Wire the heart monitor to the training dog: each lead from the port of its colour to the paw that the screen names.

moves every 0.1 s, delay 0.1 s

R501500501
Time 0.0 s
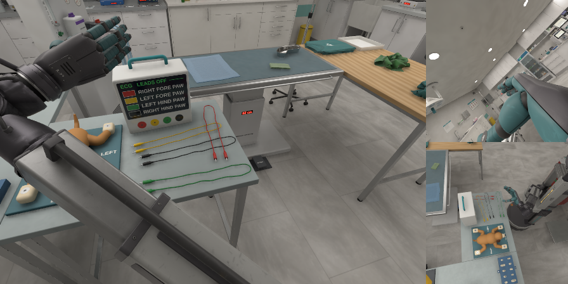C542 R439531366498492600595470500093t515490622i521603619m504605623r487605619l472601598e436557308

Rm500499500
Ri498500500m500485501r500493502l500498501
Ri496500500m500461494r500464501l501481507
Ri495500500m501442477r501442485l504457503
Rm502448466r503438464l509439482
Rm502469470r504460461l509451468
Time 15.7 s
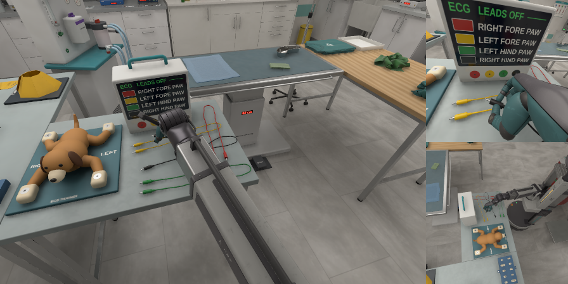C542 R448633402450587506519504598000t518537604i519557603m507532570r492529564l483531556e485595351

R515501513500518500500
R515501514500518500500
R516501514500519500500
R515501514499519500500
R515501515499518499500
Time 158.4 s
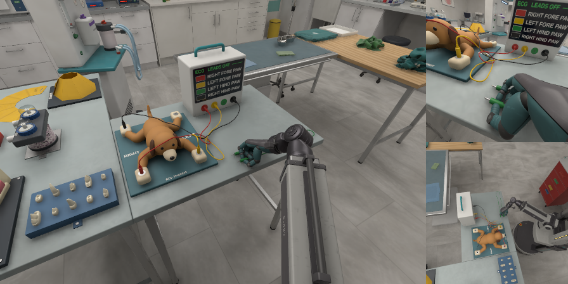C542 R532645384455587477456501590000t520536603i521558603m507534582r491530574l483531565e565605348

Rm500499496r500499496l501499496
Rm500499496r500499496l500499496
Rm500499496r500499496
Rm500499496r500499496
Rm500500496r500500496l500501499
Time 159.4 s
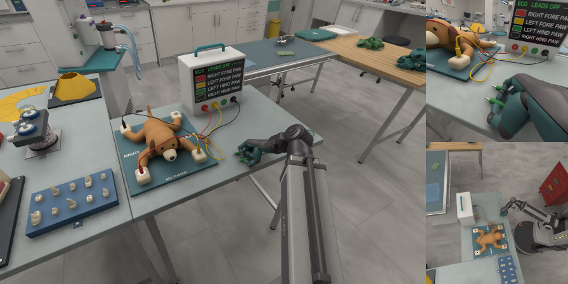C542 R533644384456587477456501590000t520537603i521558603m507532571r492529565l483531556e565605348

R500481500
R500475506500504501500t501505496i500493496m500500499l501500501
R499472517499510501500t500503497i499496498
R499475527498515501500
R498483534497517501500t500504497i500495498m500500501l501500502
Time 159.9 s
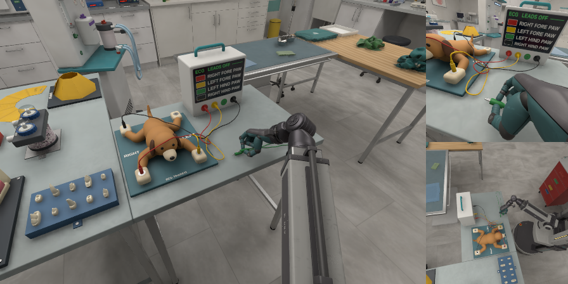C542 R532632390452586482467502595000t518537604i519558604m507533570r492529564l483531556e564595350

R498491536497518501500i501493497
R498495536497518501500t501505496i502492496m501500500l500500501
R498498534498518501500t501507496i502491495
R498499533498518500500t501508495m500500499
R498499531498518500500i501490494
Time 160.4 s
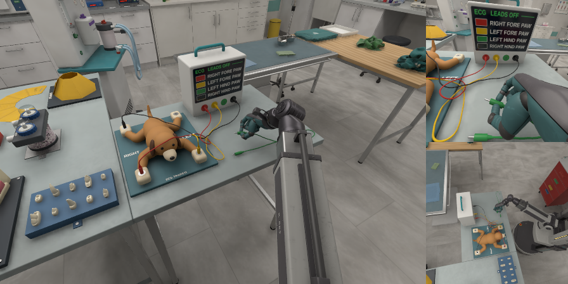C542 R531629407447585492496507600000t519537604i520558604m507533570r492529564l483531556e560592359

R499500531498518501500
R498501531498518501500t501509494
R498501530498518500500
R498501530498518500500
R498501530498519500500
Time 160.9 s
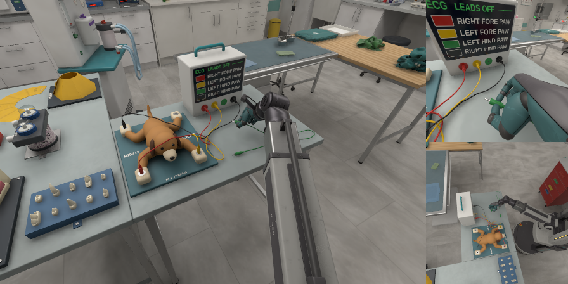C542 R529629424446584505528511595000t519537604i519557604m507533570r492529564l483531556e552590368

R498502530498518501500
R498502531497518501500
R497502532497518500500
R496502532498518500500
R495504534498518500500
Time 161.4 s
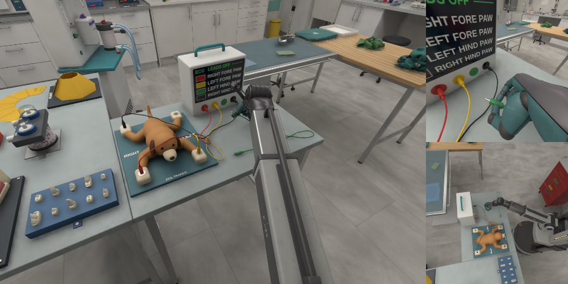C542 R528630442450584520560517578000t519537604i519557604m507533570r492529564l483531556e540589384

R495505535497518501500t500508495i501492495
R492507535498517501500i502491495
R490510535498516500500t500509494
R488513530498513500500t501509494
R489513523499509500500t501508495i501492495
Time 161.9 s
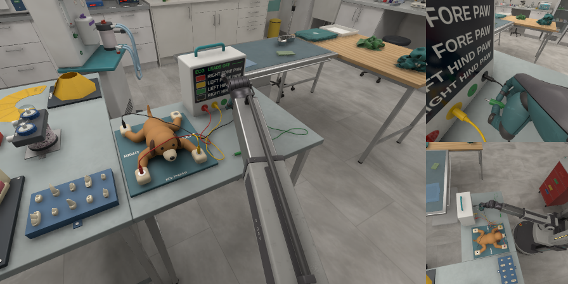C542 R524634459456585529579520559000t518537604i520558604m507533570r492529564l483531556e530590399

R492509514500505500500t501507496i501493496
R497504506t500504497i500496498
Rm500500501l501500501
hold
Rl501500502
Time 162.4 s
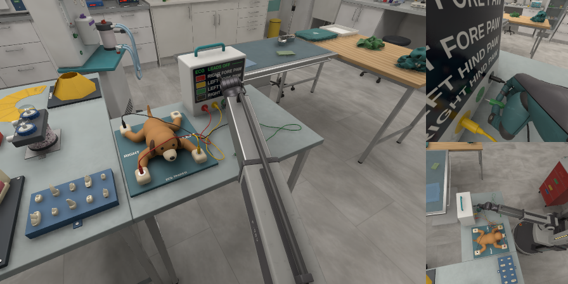C542 R521637464458585532582520553000t518537604i519558604m507533570r492529564l483531556e525593406

hold
hold
hold
R502500500
hold
hold
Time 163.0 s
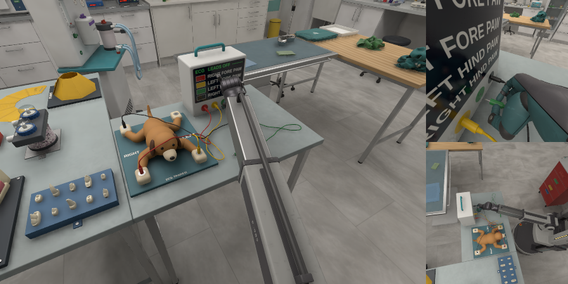C542 R521637464458585532582520553000t518537604i519558604m507533571r492529564l483531557e525593406

hold
R500499501499501500500
R500498502499502500500
R500497504499502500500t501503498m500500502r500501499l501500502
R500497504499502499500
R500498504499502499500r500501500
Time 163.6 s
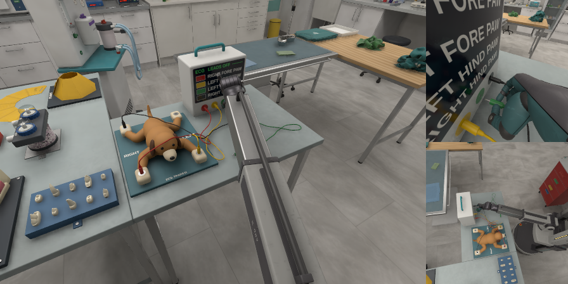C542 R521636465459586532583521551000t519536604i519558604m507532571r492529565l483531557e524592408

R499499504499502500500t500503498
R499500504
R499500503l501500502
R499500502
hold
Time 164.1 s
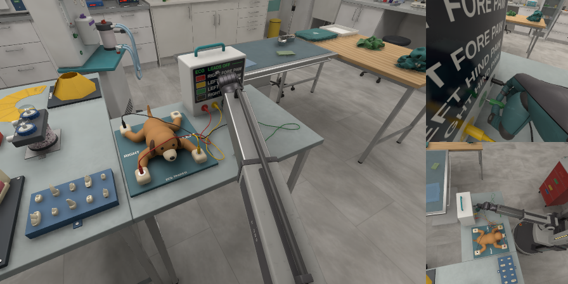C542 R521636467461586532585521549000t519536604i519558604m507532572r492530566l483531558e523591410

R500500502
R500500502
R500500502
R499500502
hold
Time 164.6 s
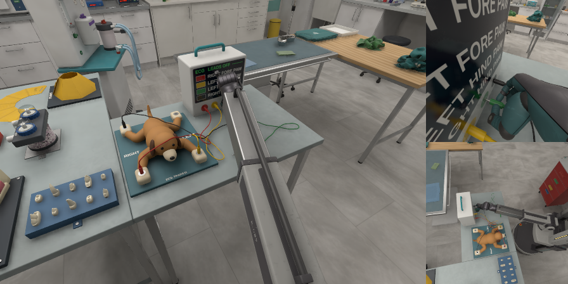C542 R520636468461586532585521549000t519536604i519558604m507532572r492530566l483531558e522591411

R500500502
R500500503
R499500503i501495497m500500501
R501500500t501505497i501494496m500501500r499500498l500500501
Ri501493496m500500499r499500497l500500499
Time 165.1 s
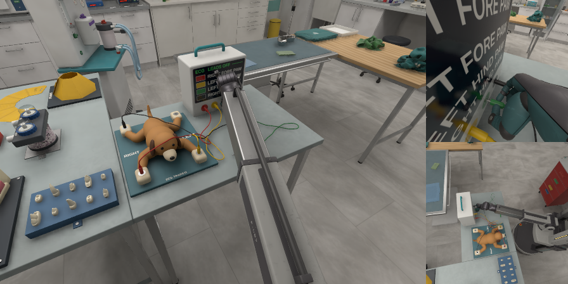C542 R520636468461586532585521549000t518536604i519558604m507532572r492530566l483531558e522591412

Rm500500498
hold
Rr500500498
hold
R500500501t501506496
Rt501509494i502490494l501500501
Rt502513492i503487492
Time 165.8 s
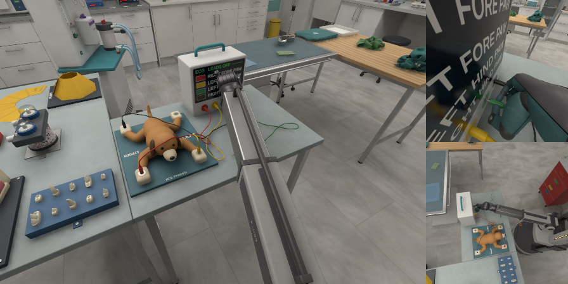C542 R520636468461586532585521549000t518537604i519558604m507533571r492529564l483531557e522591411

Rt502515490i503485490
Rt503518488i504483488
R500500502t503520485i504482486m500500499
Rt503523482i504481484l501500500
R499500502t504525479i505480483
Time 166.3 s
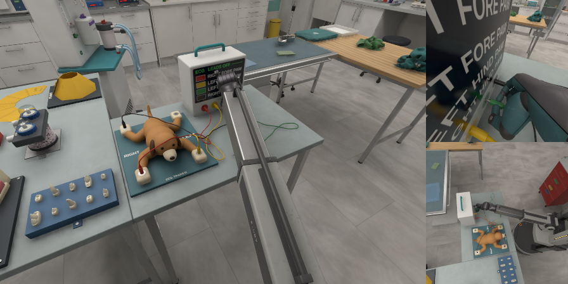C542 R520636468461586532585521549000t518537604i520556602m507532570r492529564l483531557e522591412

R499500503
R498500504
R498500506
R497501508
R496500508
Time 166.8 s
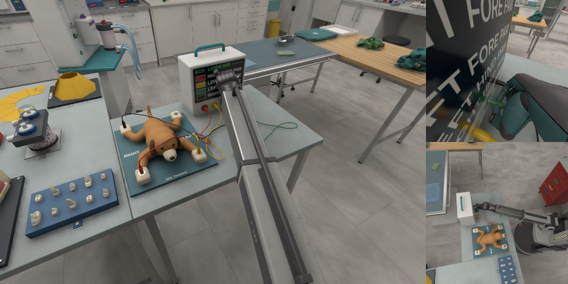C542 R519635469461586532585521549000t517537605i519556603m507532570r492529564l483531556e521591413

R495500510
R494501511t505525479i506478480
R494501511
hold
R498501504
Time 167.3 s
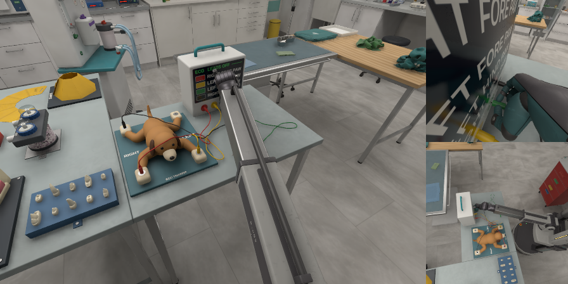C542 R518635472461586532585521549000t514538604i519557603m507532570r492529564l483531556e520591415

R501501498
R502501497
hold
hold
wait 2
Rt503515490i503486490r500500499
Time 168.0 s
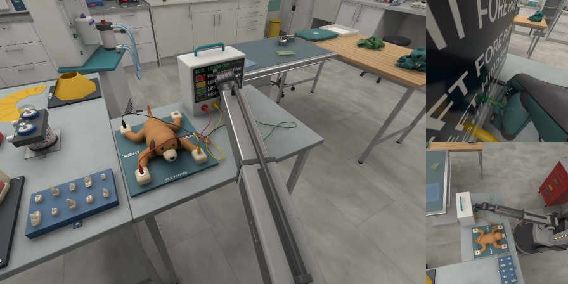C542 R518636471461586532585521549000t516538604i519556603m507532570r492529564l483531556e521591414

Rt500502499i500499499r500500499l500500501
Rt500499500i500501500r499500500l499500500
Rr499500500l501500500
Rt500499499i500501500r500501500l501500500
Rt500499499r501500500l501500500
Rt500495500i499504501
Rt500492500i498507501m500501508r500500503l500501504
